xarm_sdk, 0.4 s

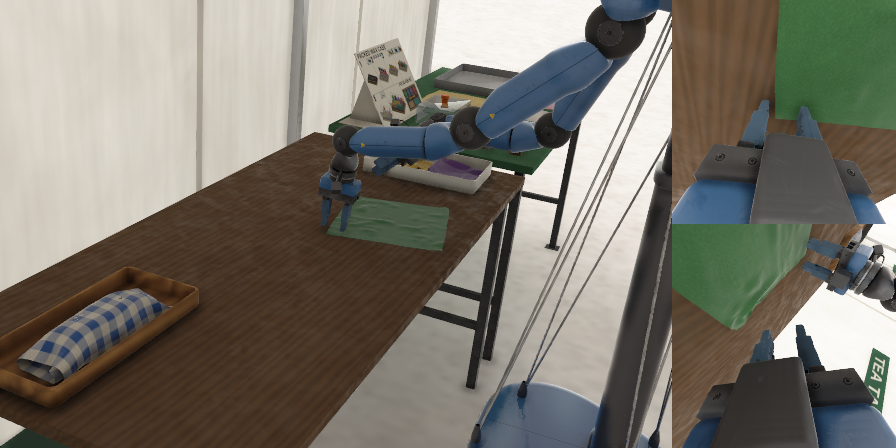R 639 -82 909, 50 74 -44, -29 63 72, 34. L 661 164 826, 8 0 -100, -100 -5 -8, 42. Base. Camera -31 1911 1632, 34 -85 -40, -92 -39 7
right.set_servo_cartesian([639.1, -82.2, 909.1, 121.3, 32.0, 163.7])
right.set_gripper_position(305)
left.set_servo_cartesian([661.1, 164.2, 825.5, -175.3, -0.5, -87.0])
left.set_gripper_position(376)
base.move(0.0, 0.0, 0.0)

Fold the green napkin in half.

right.set_servo_cartesian([625.8, -89.9, 909.4, 133.6, 36.3, 184.8])
left.set_servo_cartesian([672.1, 167.4, 842.8, -170.6, -0.6, -86.5])
base.move(-0.2, 0.0, 0.0)
